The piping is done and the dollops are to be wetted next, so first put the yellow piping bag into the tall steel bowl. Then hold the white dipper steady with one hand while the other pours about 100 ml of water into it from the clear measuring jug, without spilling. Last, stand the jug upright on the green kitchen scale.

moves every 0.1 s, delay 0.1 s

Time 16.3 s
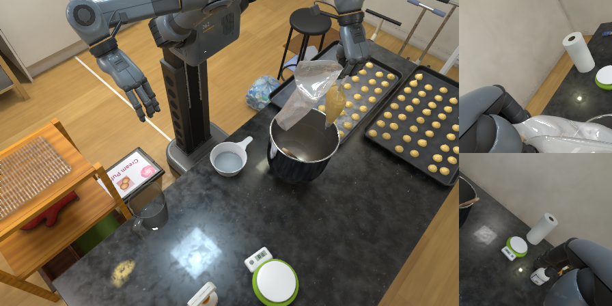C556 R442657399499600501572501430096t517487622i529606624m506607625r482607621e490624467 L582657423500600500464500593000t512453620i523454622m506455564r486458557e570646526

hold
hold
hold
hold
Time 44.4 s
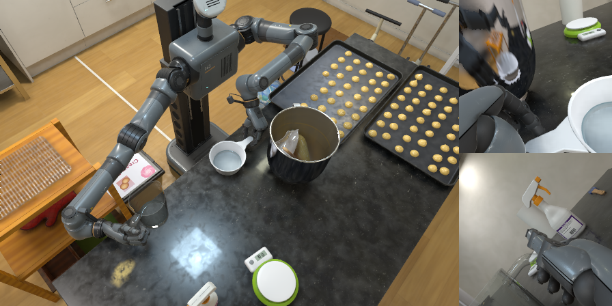C556 R433756355584500554554500416000t566596579i526564594m506566599r486562595e414745430 L526762442476594476429500570015t517475623i525432625m506456568r487459560e583708534

Ri500493490m500491489r500492490 Li500506499
Ri500494490m500493489r500494489
Ri500494490m500493489r500494489 Lm500500499r500499499
Ri500500501m500493488r500495491
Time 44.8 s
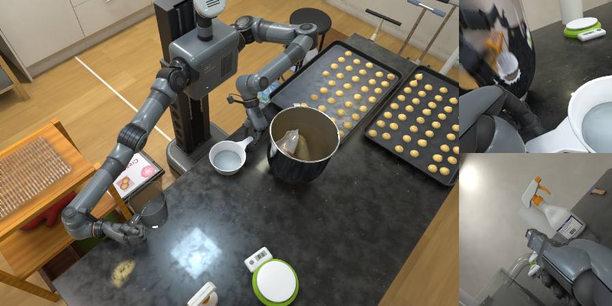C556 R433756355584500554554500416000t566596579i525555581m506556585r486552581e414745430 L526762442476594476429500570014t517475623i525432625m506456567r487458560e583708534

Rm500493488r500501503 Lt501494499
Ri500500499m500497495r500501500
Ri500499499m500500499r500500499 Lm500500499r500500499
Ri500499498m500500499r500499498
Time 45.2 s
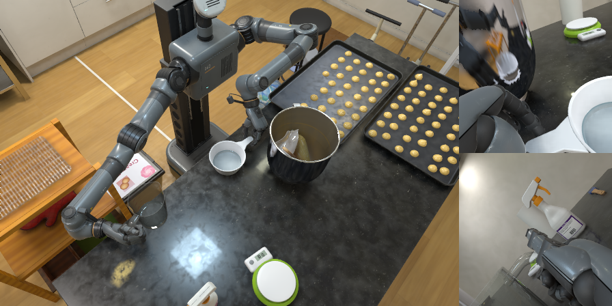C556 R433756354584499554554500416000t566596579i525555581m506550577r486552579e414745430 L526762442476594476429500570014t517475623i525432625m506456566r487458559e583708534

Ri500499497r500499498 Li500507498
Ri500498497m500500497r500499497
Ri500498496m500500497 Lt501493499
Ri500499496m500499496r500499497 Lm500499499
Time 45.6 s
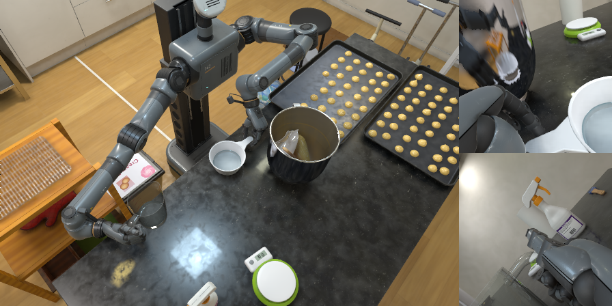C556 R433756355584499554554500416000t566596579i525553579m506550575r486550577e414745430 L526762442476594476429500570014t517475624i525433625m506456566r487458558e583708534

Ri500499496r500499497 Lr500500499
Ri500499496m500499496r500499497 Lt501492498i499507498
Rm500499496r500499497 Lm500500499
Ri500499496r500499497
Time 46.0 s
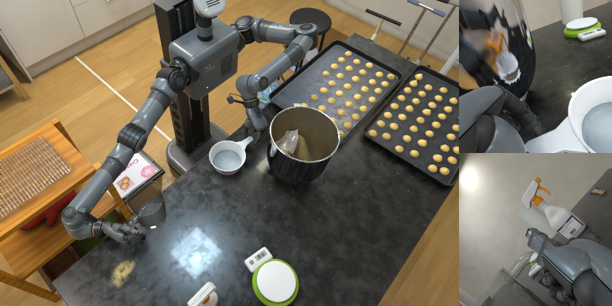C556 R433755355584499554554500416000t566596578i525552575m506548573r486549574e414745430 L526762442476594476429500570014t516474623i525432625m506455564r487458557e583708534

Rt500499501m500500496r500499497
Rm500500496r500499497
R500500500i500499496m500500496r500499497
R500497500m500500496r500499497e496506503
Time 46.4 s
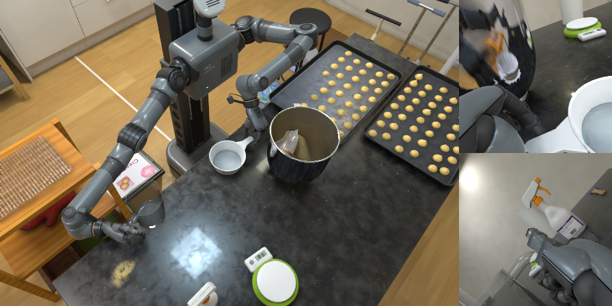C556 R433755355584499554554500416000t566596578i525550573m506547571r486547572e414745430 L526762442476594476428500570014t516474623i525432625m506455564r487458557e583708534

R500492501m500500496r500499497e488507507
R500487502i500499496m500500496r500500497e485504507
R499482502m500500496r500500497e487503508
R500479502m500500496r500500497 L500500501
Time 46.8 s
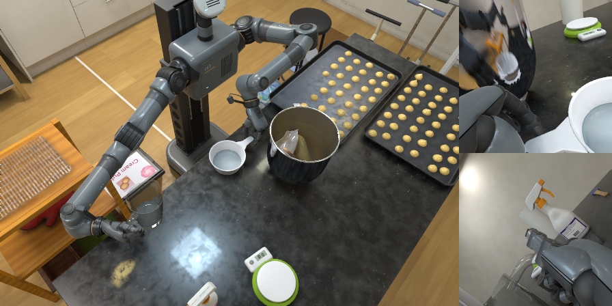C556 R433750355584500554554500416000t567595579i525549571m506547567r486547568e409747433 L526762442476594476429500570014t516474623i525432625m506455564r487458557e583708534

R501476503i500500497m500500496r500500497
R502475505i500500497r500500497
R505473507t497502499i500500497m500501497r500500497
R507472509t496502499i500500497m500501497r500500497
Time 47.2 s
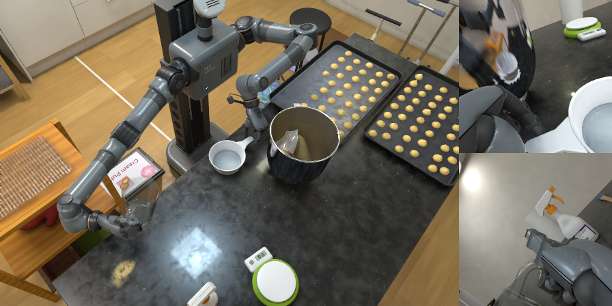C556 R434740356584500554554500416000t566595579i525547569m506547563r486547565e404749437 L526762442476594476429500570014t516474623i525432625m506455564r487458557e583708534

R508473509i500500497m500501497r500500497
R507476509i500500497m500501497
R506481507t502499501i500500497m500501497r500500497
R504488504t504498501i500500497m500501497
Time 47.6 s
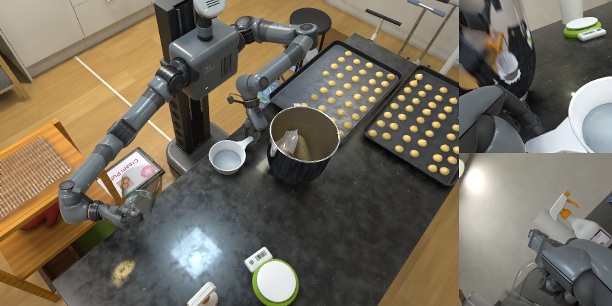C556 R438729360584500554554500416000t565596579i525546567m506546561r486547561e400751440 L526762443476594476429500570014t516474623i525432625m506455564r487458557e583708534

R502494502i500500497m500501497
Ri500500497m500501497r500500497
Ri500500496m500501497
Rm500501497
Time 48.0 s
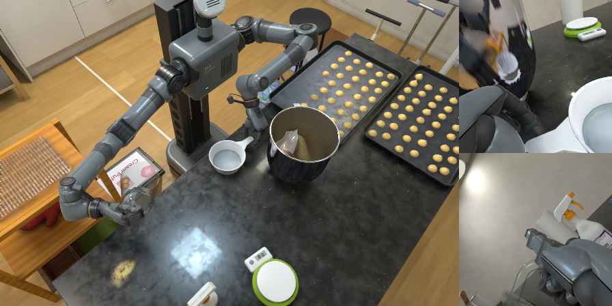C556 R438729360584500554554500416000t567595579i525545566m506546560r486547560e400751441 L526762442476594476429500570014t516474623i525432625m506455564r487458557e583708534

R500498501m500501497r500501497
Ri500500496m500501497
Rm500501497
R500498502m500501497r500501497 Lt503493499i499508498r500499499
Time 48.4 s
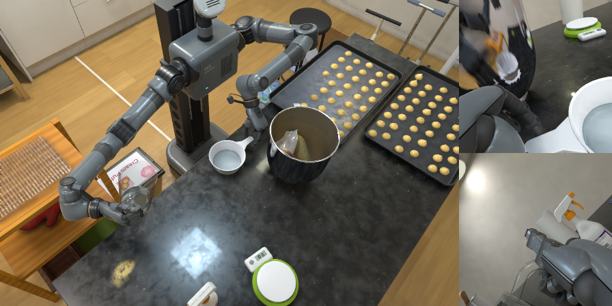C556 R438728360584500554554500416000t567595579i525544564m506545558r486546559e400751441 L526762442476594476429500570014t516474623i525432625m506455564r487458557e583708534

Rm500501497
R500499501501500501500i500500496m500501497r500501497
Rr500501497
Rm500501497
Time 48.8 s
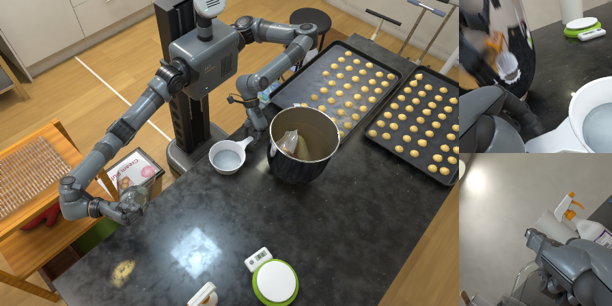C556 R438728361584500554554500416000t567595579i525543563m506544558r486546557e399751441 L526762442476594476429500570014t517475623i525433625m506455564r486457556e583708534

Rm500502497r500501497
Ri500501496m500502497
Rr500501497
R503498501m500502497
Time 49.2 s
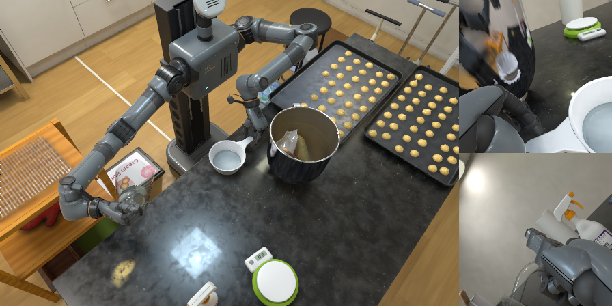C556 R438728360584500554554500416000t567595579i525542562m506544557r486545556e399751441 L526762442476594476429500570014t517475623i525433625m506455564r486457556e583708534

R506498502499501500500i500501496r500501497
R512498503499502499500m500502497
R518497505498503499500
R526497506497505498500i500501496m500502497r500501497
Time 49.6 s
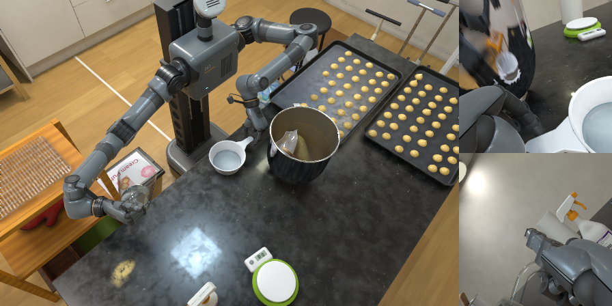C556 R443728361586500551551497414000t568595579i525542561m506544556r486544555e398755443 L526762442476594476429500570014t517475623i525433625m506455564r486457556e583708534

R532496507497506497500
R536496508496506496500m500502497
R540496508495507496500r500501497
R542496508495508496500
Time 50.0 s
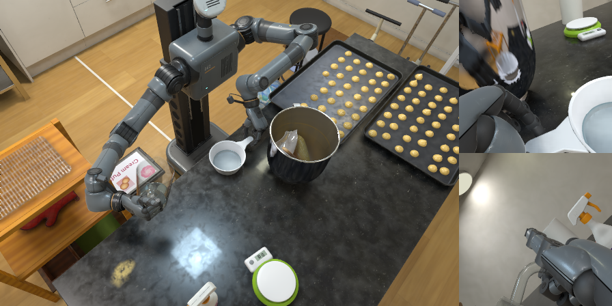C556 R459726364590498543543488410000t568595579i525542561m506543556r486544554e399765448 L526762442476594476429500570014t517475623i525433625m506455564r486457556e583708534

R542496509496508496500
R542495510496507496500r500501497
R542495509495507496500
R538496509495508497500
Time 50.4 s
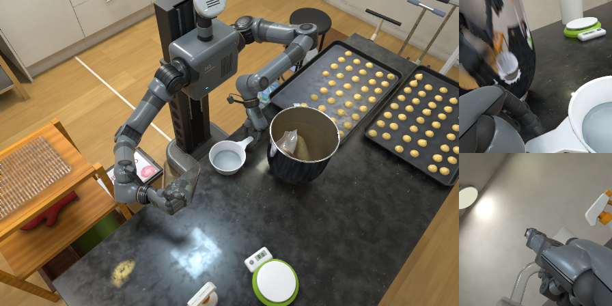C556 R478725367594495534532478408000t568595579i525541561m506543556r486544553e401771451 L526762442476594476429500570014t517475623i525433625m506455564r486457556e583708534

R534497510494507497500e500505505
R527497512493507499500
R521497512493507500500r500501497
R513497514492506502500
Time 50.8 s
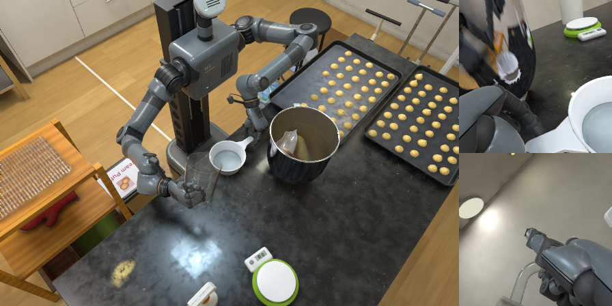C556 R490724371597496524521468408000t568595579i525541561m506543556r486543553e400773453 L526762442476594476429500570014t517475623i525433625m506455564r486457556e583708534

R507497515491505503500
R502498515490505504500 Lt500492498
R499499516490505505500
R498499515490504505500
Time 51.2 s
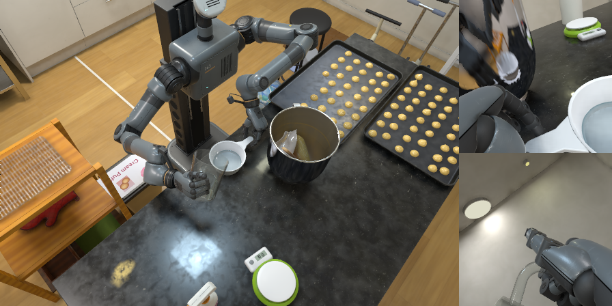C556 R492723377599504516516455412000t568595579i525541560m506543556r486543552e397773457 L526762442476594476429500570014t516474623i525433625m506455564r486457556e583708534

R499499514490503505500
R501501513491503505500
R503502513492502505500
R503503512493501504500
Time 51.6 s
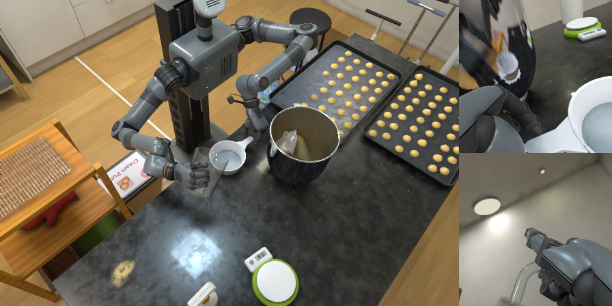C556 R493724383598514510516443420000t568595579i525541560m506543556r486543552e394773461 L526762442476594476428500570014t516474623i525433625m506455564r486457556e583708534

R503503510493500504500e498502504
R504504509494500504500e499501502
R504503508495500504500e499501502 Lt502493499
R504502507495499503500e499500501
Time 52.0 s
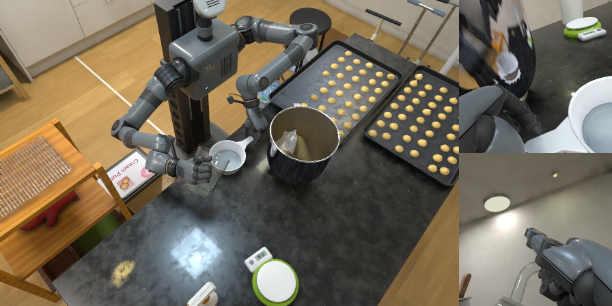C556 R494726386598520508519437424000t568595579i525541560m506543556r486543552e394775462 L526762442476594476428500570014t516474623i525433625m506455564r486457556e583708534

R503502506496499502500
R502501504498500502500
R501500502499500502500
R500499501499500501500
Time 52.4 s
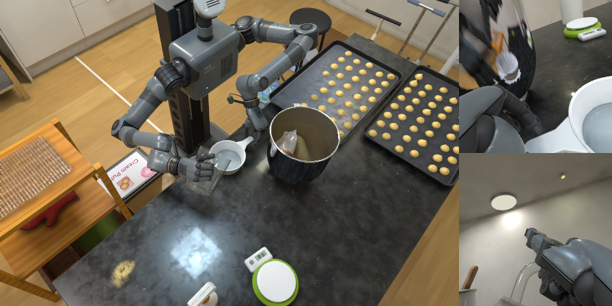C556 R495727388597522508521435427000t568595579i525541560m506543556r486543552e393774463 L526762442476594476429500570014t516475623i525433625m506455564r486457556e583708534

hold
R500499501
hold
hold
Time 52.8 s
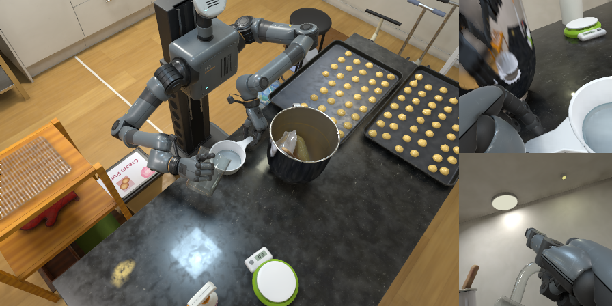C556 R495727388597522508521434428000t568595579i525541560m506543556r486543552e394775463 L526762442476594476429500570014t516475623i525433625m506455564r486457556e583708534

hold
hold
R499500500
hold
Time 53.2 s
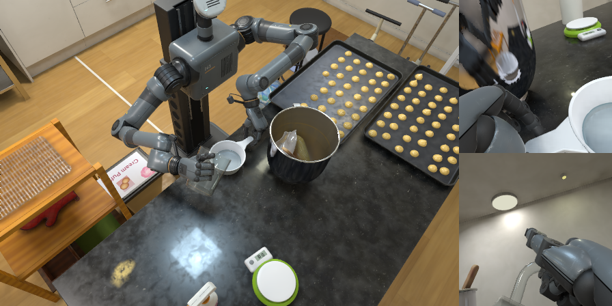C556 R495728388597522508521434428000t568595579i525541560m506543556r486543552e394775463 L526762442476594476429500570014t516475623i525433625m506455564r486457556e583708534

hold
hold
hold
hold
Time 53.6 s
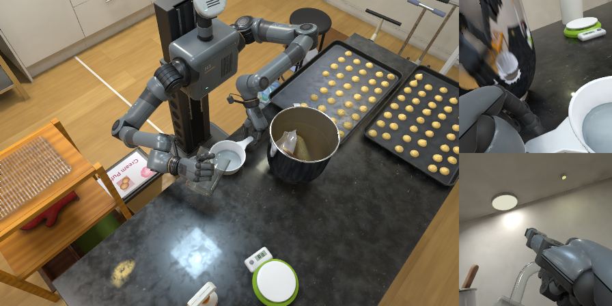C556 R495728388597522508521434428000t568595579i525541560m506543556r486543552e394775463 L526762442476594476429500570014t516475623i525433625m506455564r486457556e583708534

Rr500501497
hold
hold
hold
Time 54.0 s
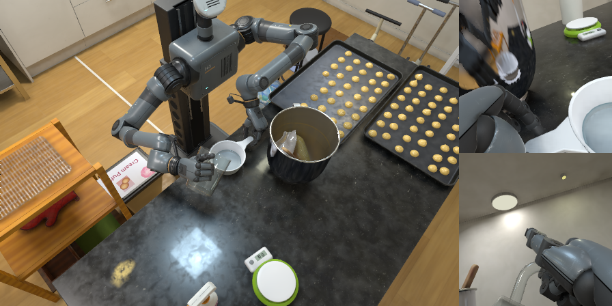C556 R495728388597522508521434428000t567595579i525541560m506543555r486543552e394775463 L526762442476594476429500570014t516475623i525433625m506455564r486457556e583708534

hold
hold
hold
hold
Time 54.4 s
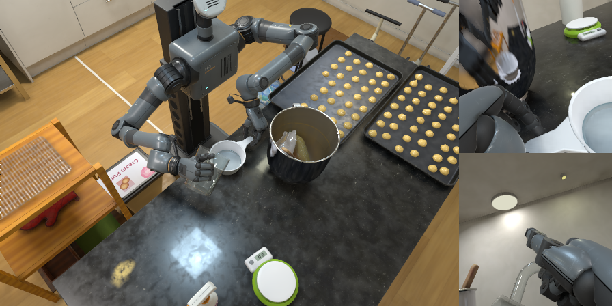C556 R495728388597522508521434428000t567595579i525541560m506543555r486543551e394775463 L526762442476594476429500570014t516475623i525433625m506455564r486457556e583708534

hold
hold
Rr500501497
hold
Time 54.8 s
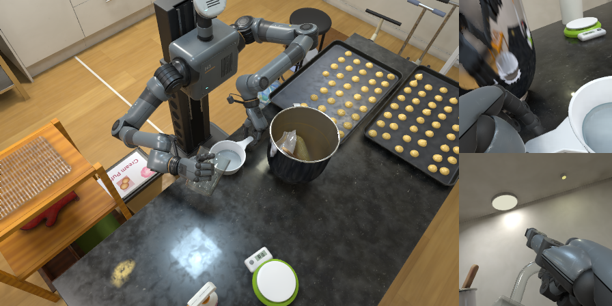C556 R495728388597522508521434428000t567595579i525541560m506543555r486543551e394775463 L526762442476594476429500570014t516475623i525433625m506455564r486457556e583708534

hold
hold
hold
hold
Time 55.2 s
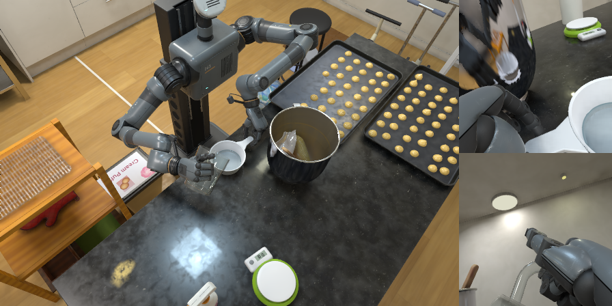C556 R495728388597522508521434428000t567595579i525541560m506542555r486542550e394775463 L526762442476594476429500570014t516475623i525433625m506455564r486457556e583708534

hold
hold
hold
hold
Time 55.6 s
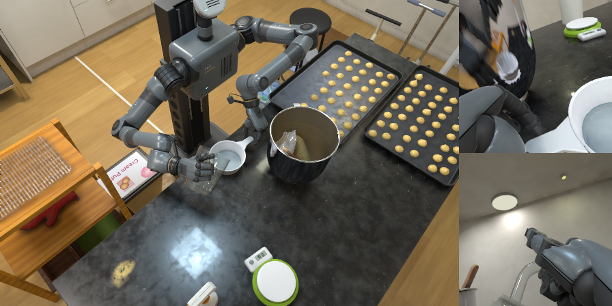C556 R495728388597522508521434428000t567595579i525541560m506542555r486542550e394775463 L526762442476594476429500570014t516475623i525433625m506455564r486457556e583708534

hold
hold
hold
hold
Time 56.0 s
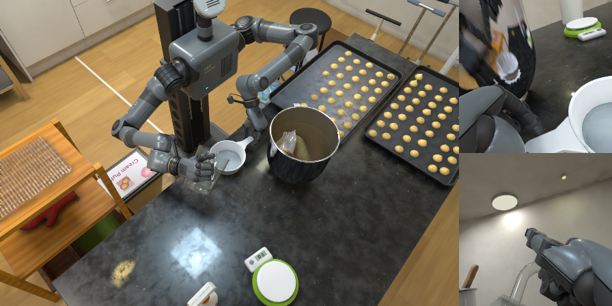C556 R495728388597522508521434428000t567595579i525541560m506542555r486542550e394775463 L526762442476594476429500570014t516475623i525433625m506455564r486457556e583708534

hold
hold
hold
hold
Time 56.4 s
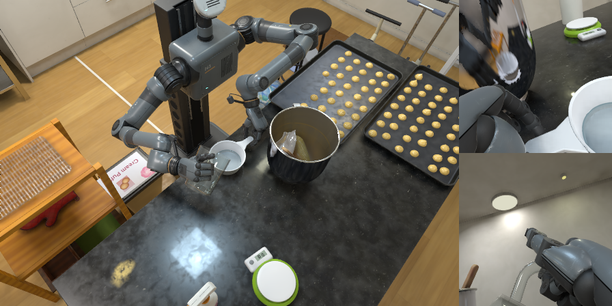C556 R495728388597522508521434428000t567595579i525541560m506542555r486542550e394775463 L526762442476594476429500570014t516475623i525433625m506455564r486457556e583708534

hold
hold
Rr500502497
hold
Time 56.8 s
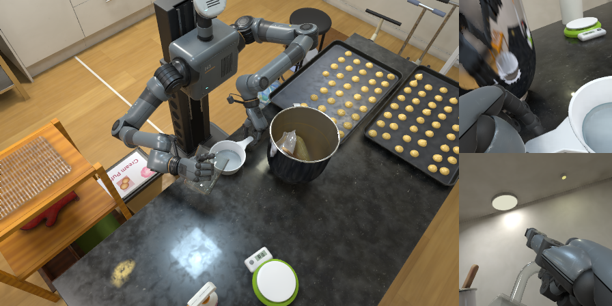C556 R495728388597522508521434428000t567595579i525541560m506542555r486542550e394775463 L526762442476594476429500570014t516475623i525433625m506455564r486457556e583708534

hold
hold
hold
hold
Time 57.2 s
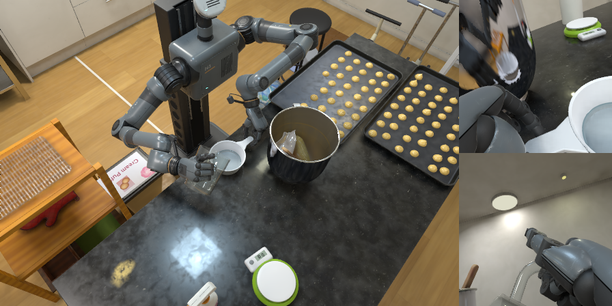C556 R495728388597522508521434428000t567595579i525541560m506542555r486542550e394775463 L526762442476594476429500570014t516475623i525433625m506455564r486457556e583708534

hold
hold
hold
hold
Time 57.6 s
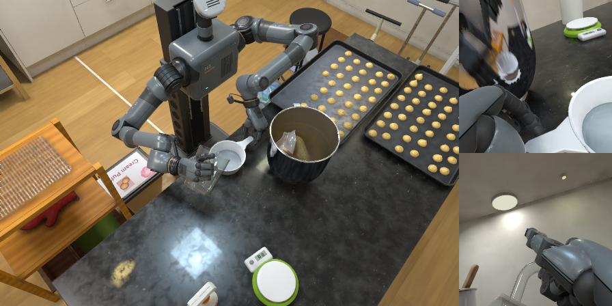C556 R495728388597522508521434428000t567595579i525541560m506542555r486542550e394775463 L526762442476594476429500570014t516475623i525433625m506455564r486457556e583708534

hold
hold
hold
hold
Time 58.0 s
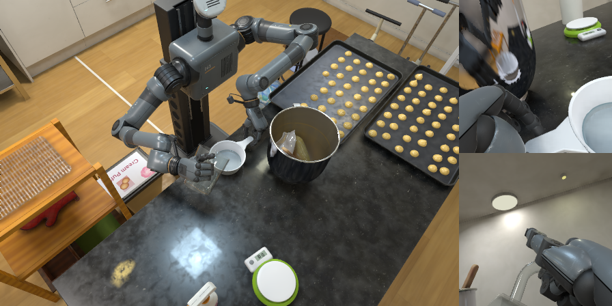C556 R495728388597522508521434428000t567595579i525541560m506542555r486542550e394775463 L526762442476594476429500570014t516475623i525433625m506455564r486457556e583708534

hold
hold
hold
hold
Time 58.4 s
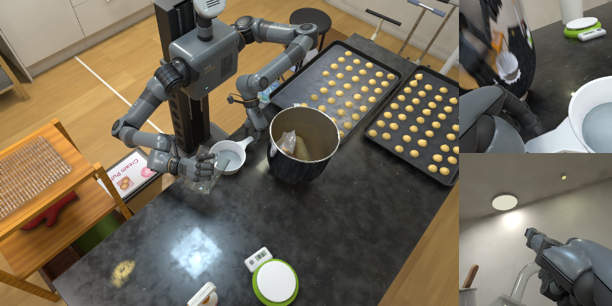C556 R495728388597522508521434428000t568595579i525541560m506542555r486542549e394775463 L526762442476594476429500570014t516475623i525433625m506455564r486457556e583708534

hold
hold
hold
hold
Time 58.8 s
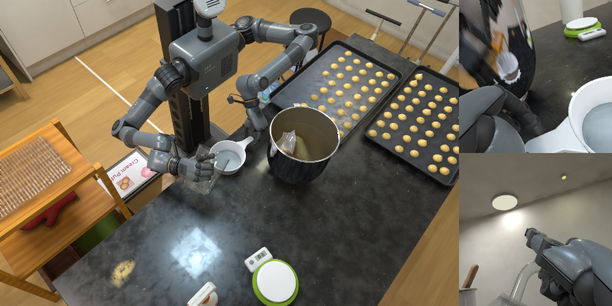C556 R495728388597522508521434428000t568595579i525541560m506542555r486542549e394775463 L526762442476594476429500570014t516475623i525433625m506455564r486457556e583708534

hold
hold
hold
hold
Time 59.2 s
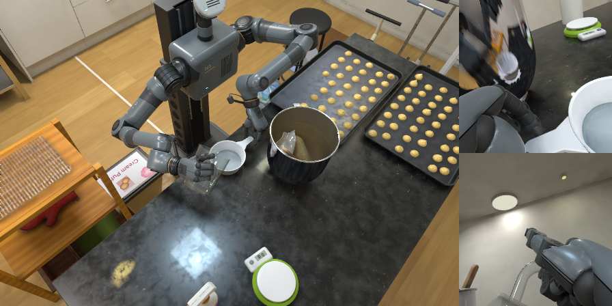C556 R495728388597522508521434428000t568595579i525541560m506542555r486542549e394775463 L526762442476594476429500570014t516475623i525433625m506455564r486457556e583708534

hold
hold
hold
hold
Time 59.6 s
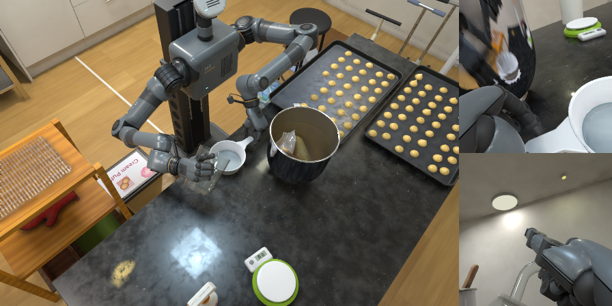C556 R495728388597522508521434428000t568595579i525541560m506542555r486542549e394775463 L526762442476594476429500570014t516475623i525433625m506455564r486457556e583708534

hold
hold
hold
hold
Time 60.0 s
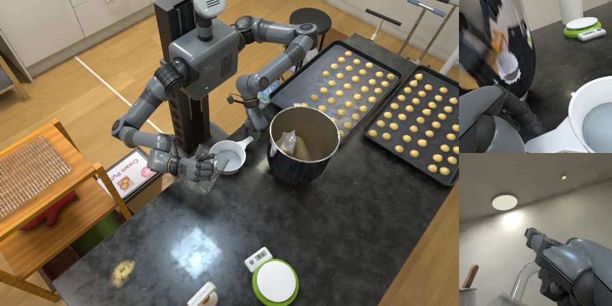C556 R495728388597522508521434428000t568595579i525541560m506542555r486542549e394775463 L526762442476594476429500570014t516475623i525433625m506455564r486457556e583708534

hold
hold
hold
hold
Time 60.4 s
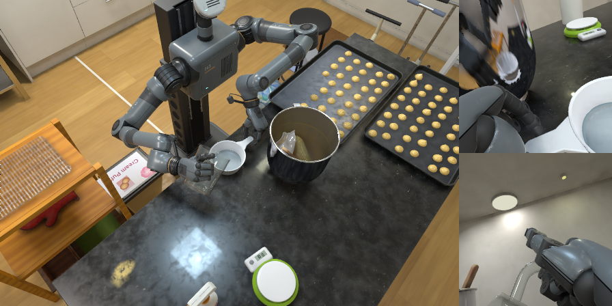C556 R495728388597522508521434428000t568595579i525541560m506542555r486542549e394775463 L526762442476594476429500570014t516475623i525433625m506455564r486457556e583708534

Lt503492498
hold
hold
hold
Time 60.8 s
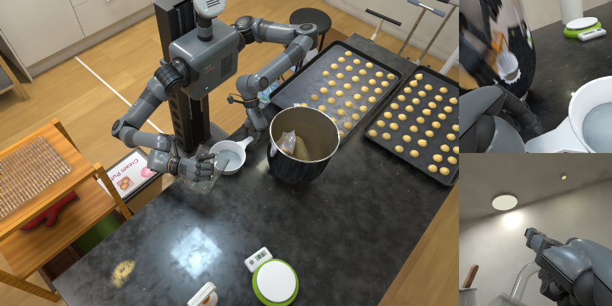C556 R495728388597522508521434428000t568595579i525541560m506542555r486542549e394775463 L526762442476594476429500570014t517475623i525433625m506455564r486457556e583708534

hold
hold
hold
hold
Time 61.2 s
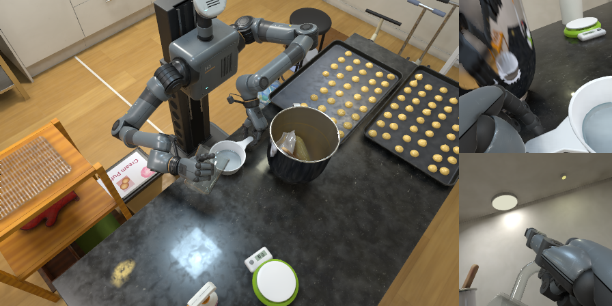C556 R495728388597522508521434428000t568595579i525541560m506542555r486542549e394775463 L526762442476594476429500570014t517475623i525433625m506455564r486457556e583708534

hold
hold
hold
hold
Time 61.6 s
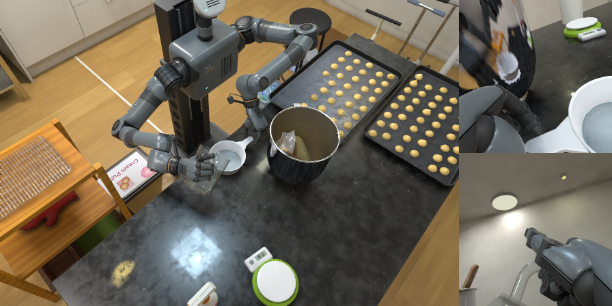C556 R495728388597522508521434428000t568595579i525541560m506542555r486542549e394775463 L526762442476594476429500570014t517475623i525433625m506455564r486457556e583708534

hold
hold
hold
Lt501492499
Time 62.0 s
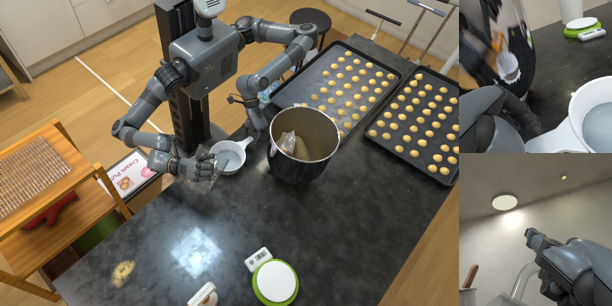C556 R495728388597522508521434428000t568595579i525541560m506542555r486542549e394775463 L526762442476594476429500570014t517475623i525433625m506455564r486457556e583708534

hold
hold
hold
hold
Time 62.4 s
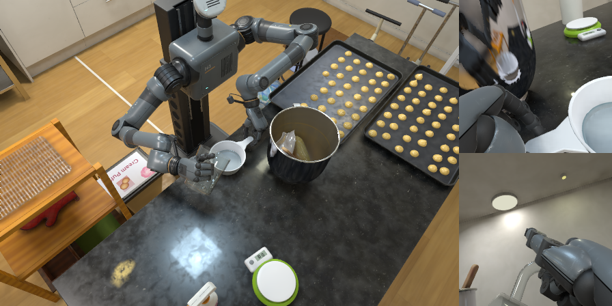C556 R495728388597522508521434428000t568595579i525541560m506542555r486542549e394775463 L526762442476594476429500570014t517475624i525433625m506455564r486457556e583708534

hold
hold
hold
hold
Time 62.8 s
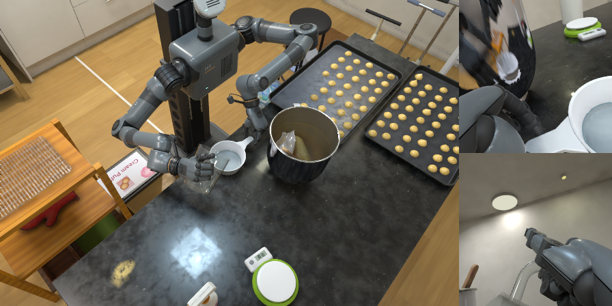C556 R495728388597522508521434428000t568595579i525542560m506542555r486542549e394775463 L526762442476594476429500570014t517474624i525433625m506455564r486457556e583708534

hold
hold
hold
hold
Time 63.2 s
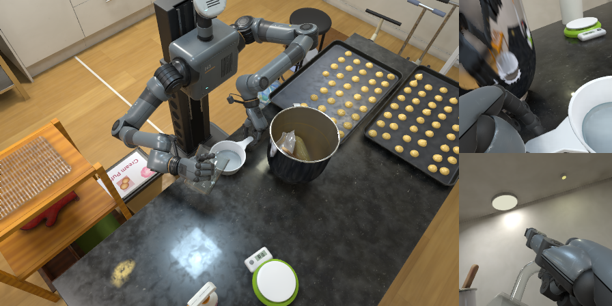C556 R495728388597522508521434428000t568595579i525542560m506542555r486542549e394775463 L526762442476594476429500570014t517474624i525433625m506455564r486457556e583708534

hold
hold
hold
hold
